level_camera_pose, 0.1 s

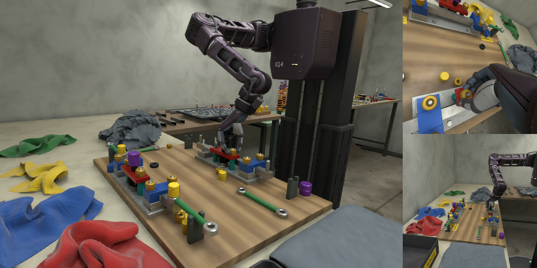R 98 224 702, 21 98 -5, -96 22 20, 15, tips 13 25 105, 20 52 105, 5 53 106, -8 36 47, -18 35 43. Base. Camera 319, 1 25 97, 100 -3 0
R525556426521598495404522520015t500500500i500500500m500500500r500500500l500500500 B500500500

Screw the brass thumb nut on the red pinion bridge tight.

R525556426521598495405521524000t502516494i498491497m500491496
